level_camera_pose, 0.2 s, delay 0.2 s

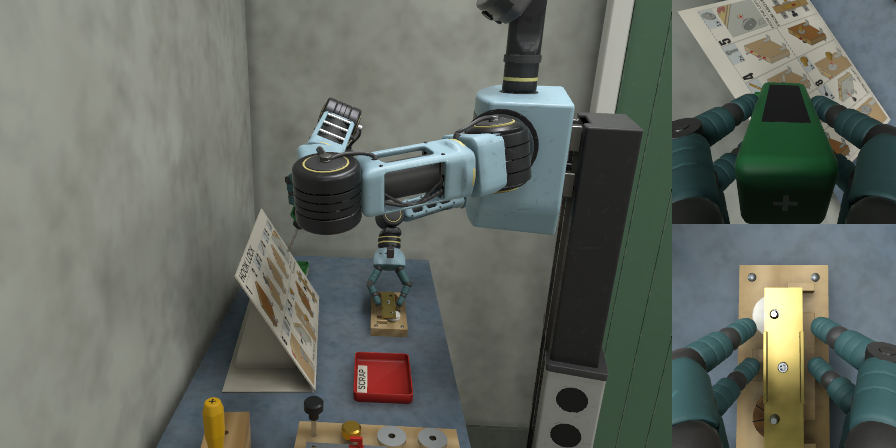R 139 651 1255, -3 86 -52, -100 0 6, 40, tips 18 -28 131, 19 28 131, -19 28 131, -19 -29 131. L -59 346 1100, -30 86 40, 67 49 -55, 35, tips 17 26 130, 19 -25 130, -19 -24 130, -19 24 130. Base. Camera 706, 0 33 94, 100 -1 0
R535663564497586448400500506040t500500500i500500500m500500500r500500500 L485586525470586540567549445035t500500500i500500500m500500500r500500500 B500500500

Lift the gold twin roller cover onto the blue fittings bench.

R535663564497586448400500506023t500509500i500491500m500492500r500508500 L485586525470586541567549445020t500477493i504538481m504535484r504465482
